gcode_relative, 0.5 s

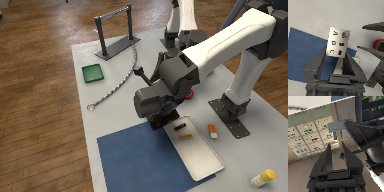R 352 173 157, 97 21 -11, -21 98 4, 34. L 389 223 116, 9 -37 -92, -98 -22 -1, 50. Camera 514 571 568, -20 -64 -74, -95 31 -1

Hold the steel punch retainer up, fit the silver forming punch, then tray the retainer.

T1 G91 G1 X-7.5 Y-18.1 Z12.3 A-0.6 B0.2 C4.8 S34.0
T2 G91 G1 X-13.5 Y19.8 Z-5.6 A-0.4 B-0.2 C-1.2 S39.7
